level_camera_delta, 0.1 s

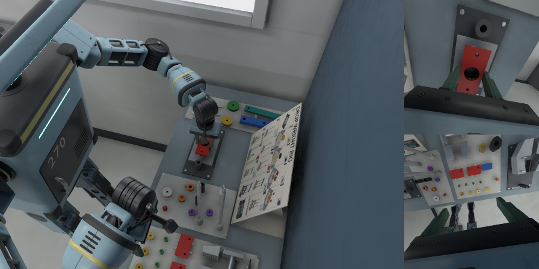R -143 870 307, 0 100 0, -22 0 -98, 110. L 17 1120 760, 0 100 0, -96 0 27, 49. Base. Camera 1182, 0 81 58, 100 -1 0

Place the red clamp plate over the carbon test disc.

R500500500 L499505500500500500486 B500500500
